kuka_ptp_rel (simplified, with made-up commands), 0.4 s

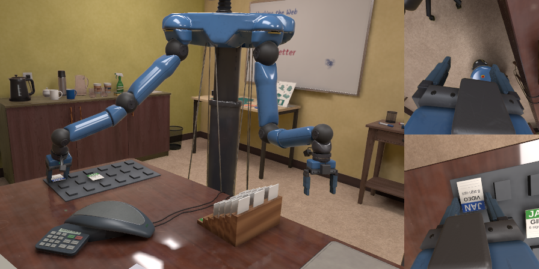R joints 35 43 31 -25 -74 94, 497 -620 25, -22 -34 -91, -84 54 0, 61. L joints 42 6 104 0 -104 -20, 384 490 87, 8 7 -99, 38 -93 -4, 94. Torso joints 678. Base. Camera 1621 357 598, -93 -26 -25, -28 96 3

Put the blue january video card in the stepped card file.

R: PTP_REL {A1 -0.01, A2 0.41, A3 -1.01, A4 -0.08, A5 0.52, A6 0.28}
R: GRIP(48.3)
